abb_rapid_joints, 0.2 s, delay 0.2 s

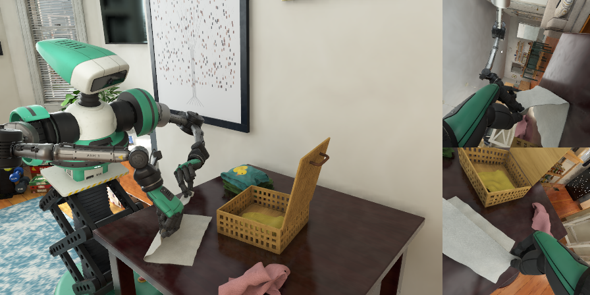R joints 119 35 -107 90 93 -62 23, 589 -93 841, -23 -16 -96, 82 51 -28, 0, tips 13 42 125, 24 51 126, 3 49 127, -10 43 56, -22 42 51. L joints 5 71 -12 132 125 -19 -103, 462 114 835, 66 -42 -62, 7 86 -51, 0, tips 14 -40 125, 25 -48 125, 7 -48 125, -10 -43 56, -22 -42 51. Torso joints 140. Camera 1264 -603 1352, -63 71 -32, 75 66 -3
T_ROB_R: MoveAbsJ [119.4,35.4,-107.3,90.3,92.9,-61.8,22.9], vmax, fine, tool0;
T_ROB_R: g_MoveTo 0.0;
T_ROB_R: Set_thumb [13.0,42.1,125.0];
T_ROB_R: Set_index [24.0,51.4,125.9];
T_ROB_R: Set_middle [2.6,49.3,126.8];
T_ROB_R: Set_ring [-10.1,43.1,56.0];
T_ROB_R: Set_little [-22.0,42.0,50.9];
T_ROB_L: MoveAbsJ [5.0,70.5,-11.7,132.1,124.8,-18.7,-103.5], vmax, fine, tool0;
T_ROB_L: g_MoveTo 0.0;
T_ROB_L: Set_thumb [13.8,-39.7,125.0];
T_ROB_L: Set_index [25.3,-48.2,125.1];
T_ROB_L: Set_middle [7.1,-47.7,125.3];
T_ROB_L: Set_ring [-10.1,-42.9,55.6];
T_ROB_L: Set_little [-22.0,-42.1,50.8];
Set_torso [140.3];

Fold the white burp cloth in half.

T_ROB_R: MoveAbsJ [117.0,31.1,-107.0,84.0,94.0,-62.6,20.2], vmax, fine, tool0;
T_ROB_R: Set_thumb [16.7,61.8,117.7];
T_ROB_R: Set_index [21.1,41.4,121.9];
T_ROB_R: Set_middle [4.9,38.5,120.9];
T_ROB_R: Set_ring [-10.2,43.4,55.9];
T_ROB_R: Set_little [-21.4,41.2,51.2];
T_ROB_L: MoveAbsJ [17.2,76.7,-26.2,131.5,118.8,-9.9,-87.1], vmax, fine, tool0;
T_ROB_L: Set_thumb [16.5,-59.9,117.3];
T_ROB_L: Set_index [21.4,-39.4,121.8];
T_ROB_L: Set_middle [5.2,-39.6,120.7];
T_ROB_L: Set_ring [-10.6,-42.4,55.9];
T_ROB_L: Set_little [-21.6,-42.1,50.9];
